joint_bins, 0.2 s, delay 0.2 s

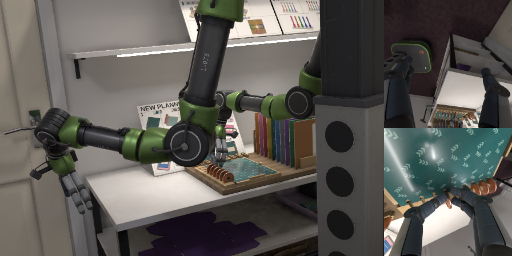R joints -4 15 79 7 -71 -158, 558 -127 843, -28 34 -90, -92 18 35, 6, tips 0 -10 144, 12 13 146, -12 13 147. L joints 38 9 94 34 -79 143, 493 441 893, -2 -21 -98, 100 -7 0, 126, tips 0 75 145, 12 -74 147, -12 -74 147. Torso joints 696. Base. Camera -582 830 1295, 78 -59 -21, -61 -79 -8

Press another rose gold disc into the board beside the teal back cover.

130 128 136 122 123 140 20 128 125 129 128 128 128 128 129 128 128 128 128 128 128 128 255 128 128 128 128 128 128 128 128 128 128 128 128 128
